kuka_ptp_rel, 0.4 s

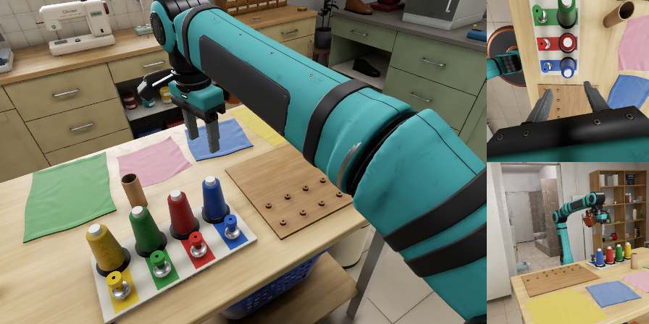R joints 9 -14 96 0 98 82, 493 -70 241, 0 0 -100, 100 -3 0, 60. Camera 68 211 579, 58 -53 -63, -71 -71 -6

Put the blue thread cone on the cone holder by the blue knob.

END
